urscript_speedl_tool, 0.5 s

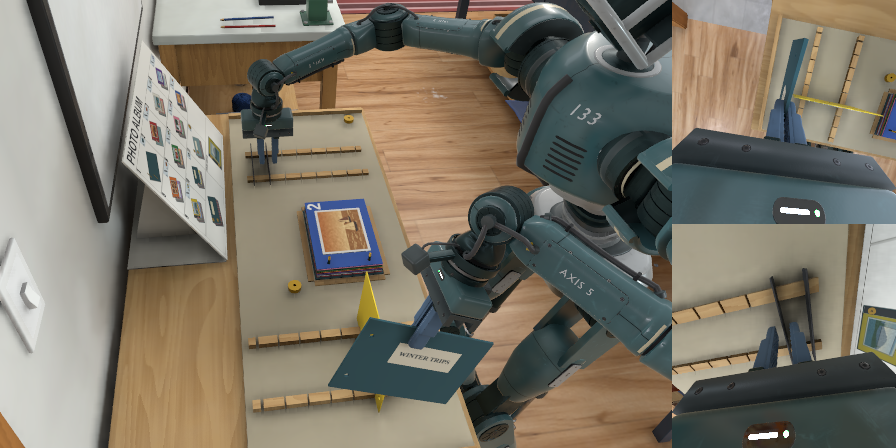R -113 847 1083, 0 100 0, -99 0 -17, 18. L 143 648 457, -35 92 -18, -16 14 98, 3. Base. Camera 884, 4 70 72, 100 -5 0

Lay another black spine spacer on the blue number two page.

speedl(in_tool([-0.001, -0.001, 0.002, 0.00, 0.00, 0.00]), a=5) # right
rq_move(255) # right
speedl(in_tool([0.000, 0.000, 0.000, 0.00, 0.00, 0.00]), a=5) # left
rq_move(254) # left
set_base([0.000, 0.000, 0.000])
